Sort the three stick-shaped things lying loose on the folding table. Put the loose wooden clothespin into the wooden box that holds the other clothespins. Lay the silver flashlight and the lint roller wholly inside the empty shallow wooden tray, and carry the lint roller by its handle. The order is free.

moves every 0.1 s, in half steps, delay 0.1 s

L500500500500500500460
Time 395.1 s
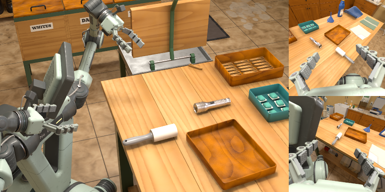C535 R429724545567542561566505425116e378768459 L485717642568556452465467412116e433748724

L510508501502496501460
L529522502504492499460
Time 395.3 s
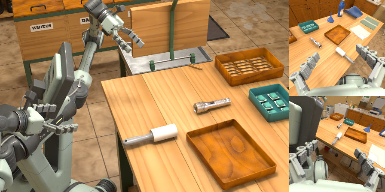C535 R429724545567542561566505425116e378768459 L486718642568556453466468412116e432748724

L546536505507486498500
L559546506507482498500
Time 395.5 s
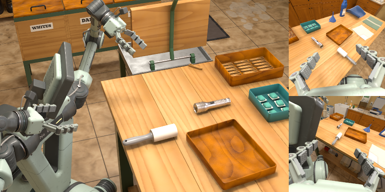C535 R429724545567542561566505425116e378768459 L489720642570557456469469410114e433748724

L566554508509478498460
L576560509511476499462
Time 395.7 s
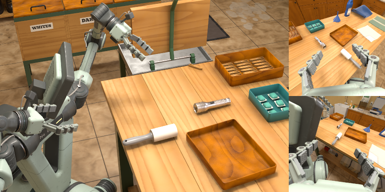C535 R429724545567542561566505425116e378768459 L496726643573557463475472407092e434749724

L581566508513474499500
L583568509513474499500
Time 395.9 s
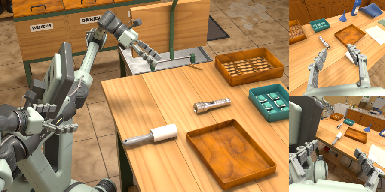C535 R429724545567542561566505425116e378768459 L505732643576559473484476404063e435749724

L582566511513474499500
L582566511512474501500
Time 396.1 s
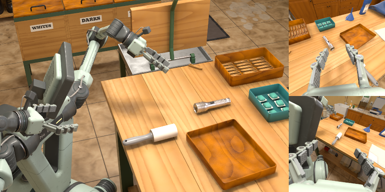C535 R429724545567542561566505425116e378768459 L514740644578560483493481402061e437746723

L583566509512474503500
L583566509510474503500
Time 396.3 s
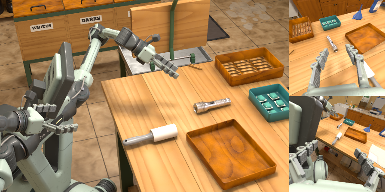C535 R429724545567542561566505425116e378768459 L525749645579562496506487401061e442740720

L583566509510476503500
L580564510512476503500
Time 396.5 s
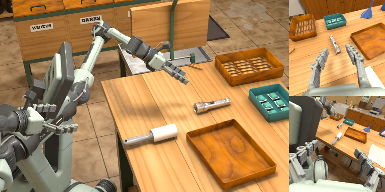C535 R429724545567542561565505425116e378767459 L532755646578563504513489401061e444737718

L576560509510476503500
L571556507508478502500
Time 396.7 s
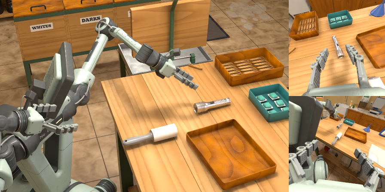C535 R429724545567542561565505425116e378767459 L541762647576563514522494403061e450731713

L559548504505484504500
L547538503505488504500
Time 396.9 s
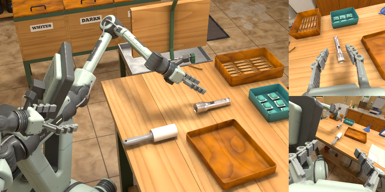C535 R429724545567542561565505425116e378767459 L548768647574564522530497405061e456726708

L532524503504490501500
L520514502
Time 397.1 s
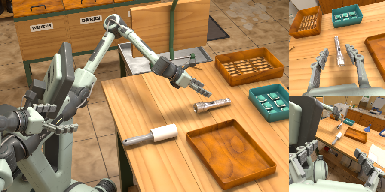C535 R429724545567542561565505425116e378767459 L553772648572565526534500406061e460723703

L510506501500498500500
hold
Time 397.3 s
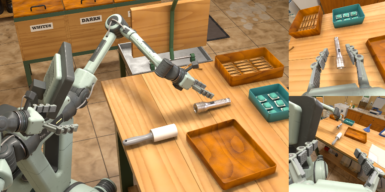C535 R429724545567542561566505425116e378768459 L555773648571564527536500407061e462722700

L502500501
hold
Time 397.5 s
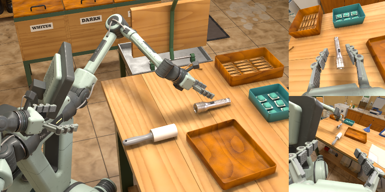C535 R429724545567542561566505425116e378768459 L555773648571565528536500407061e463721700

hold
hold
L511520505
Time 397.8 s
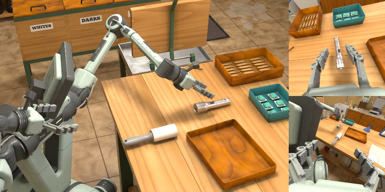C535 R429724545567542561566505425116e378768459 L555773648571565528536500407061e463721700

L522542510500498500500
L532558513
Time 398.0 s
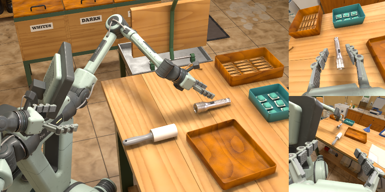C535 R429724545567542561566505425116e378768459 L556774648571565528536500407061e464722700

L532558513
L530552513
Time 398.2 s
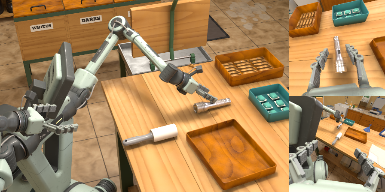C535 R429724545567542561566505425116e378768459 L559781650571565529537500407061e466724699

L526546511500498500460
L521536508500500500460
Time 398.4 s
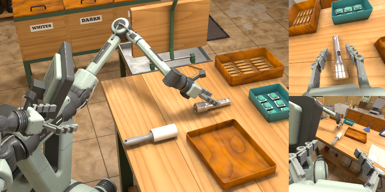C535 R429724545567542561566505425116e378768459 L563787651571565529537500407061e469726699

L513526506501500498460
L507514504499500498460
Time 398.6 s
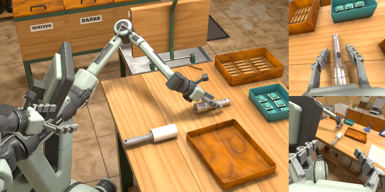C535 R429724545567542561566505425116e378768459 L565791652571565529538500407055e471728698

L502504501500500500460
L500498500500500500470
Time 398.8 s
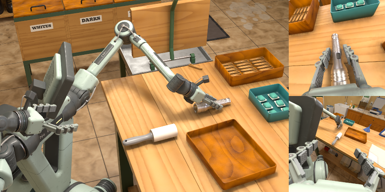C535 R429724545567542561566505425116e378768459 L566793652571564529538500407037e471728698

L500498500500500500490
L500500500500500500490
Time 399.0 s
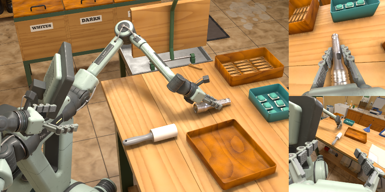C535 R429724545567542561566505425116e378768459 L566793652571564529538500407029e471728698

L500496500500500500490
L500484500
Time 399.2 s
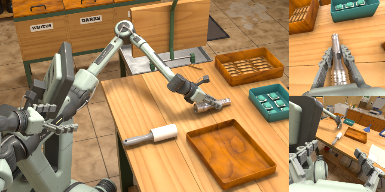C535 R429724545567542561566505425116e378768459 L566793653571564529538500407029e471728698

L501468498
L499454496
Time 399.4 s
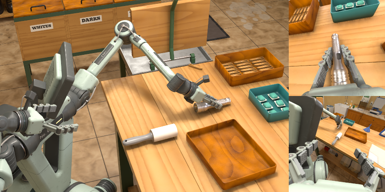C535 R429724545567542561566505425116e378768459 L566792653571564529538500407029e471728698

L498446493
L500444485
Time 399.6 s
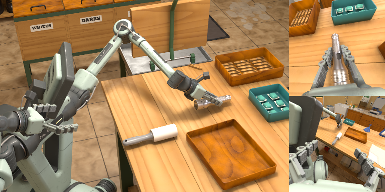C535 R429724545567542561566505425116e378768459 L566787652571564529538500407029e470726698

L502446478
L504454472
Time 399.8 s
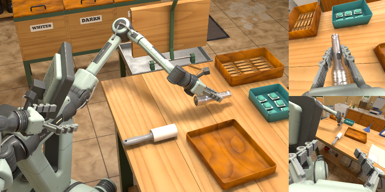C535 R429724545567542561566505425116e378768459 L566781651571564529538500407029e469724697

L502464471
L501480482
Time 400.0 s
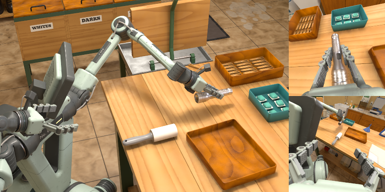C535 R429724545567542561566505425116e378768459 L566776648571565529538500407029e469721694

L500492492
hold
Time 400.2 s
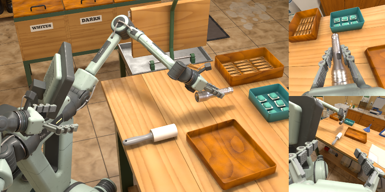C535 R429724545567542561566505425116e378768459 L566773645571564529538500407029e470719692

hold
L503498482500508500500
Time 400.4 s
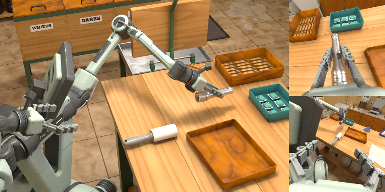C535 R429724545567542561566505425116e378768459 L566773645571564529538500407029e470719692

L505498460500516500500
L506498443500522500500
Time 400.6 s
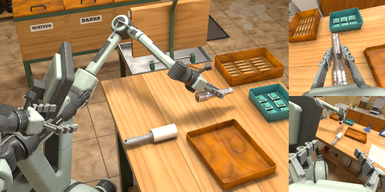C535 R429724545567542561566505425116e378768459 L567773644572564527536500407029e470719692

L507498431500528500500
L507498423500532500500
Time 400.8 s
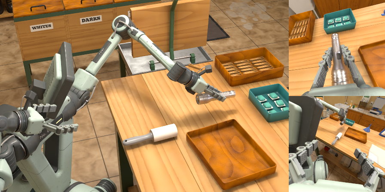C535 R429724545567542561566505425116e378768459 L567773638573564522528500404029e471718690

L507496415498534501500
L508496411498536501500
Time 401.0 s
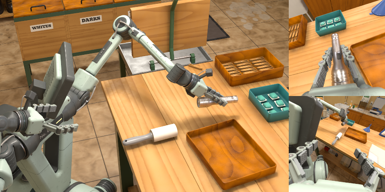C535 R429724545567542561566505425116e378768459 L568773629576564513517501401029e472718689

L510496412500536500500
L509498409500536500500
